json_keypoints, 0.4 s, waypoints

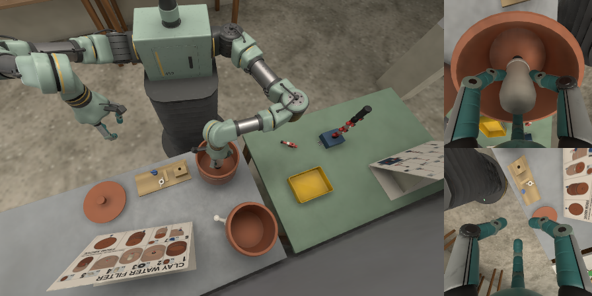R 392 -216 421, 0 4 -100, 70 -71 -3, 44, tips 0 -30 147, 26 15 147, -26 15 147. L 436 119 155, -1 1 -100, -86 -52 0, 45, tips 0 30 146, 26 -15 146, -27 -16 146. Base. Camera 746 76 1008, -38 7 -92, 13 99 3
{"right": {"points": [391.2, -221.8, 540.4, 369.2, -193.8, 421.5, 414.0, -239.2, 419.6], "thumb": [0.0, -30.1, 146.6], "index": [25.9, 14.6, 146.8], "middle": [-25.9, 15.0, 146.9]}, "left": {"points": [437.2, 117.1, 274.7, 408.6, 101.6, 154.6, 464.3, 135.4, 154.7], "thumb": [0.0, 30.0, 146.1], "index": [26.3, -15.4, 146.0], "middle": [-26.7, -16.1, 145.9]}, "base": [0.0, 0.0, 0.000]}

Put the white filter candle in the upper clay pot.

{"right": {"points": [391.1, -222.0, 540.4, 369.0, -193.8, 421.5, 414.1, -239.4, 419.6], "thumb": [0.0, -29.8, 146.7], "index": [26.2, 14.7, 146.9], "middle": [-26.2, 15.3, 147.0]}, "left": {"points": [437.2, 117.7, 256.5, 415.2, 106.1, 136.5, 458.1, 132.1, 136.6], "thumb": [0.0, 6.4, 135.9], "index": [-1.4, 1.7, 130.1], "middle": [1.2, 0.7, 131.4]}}
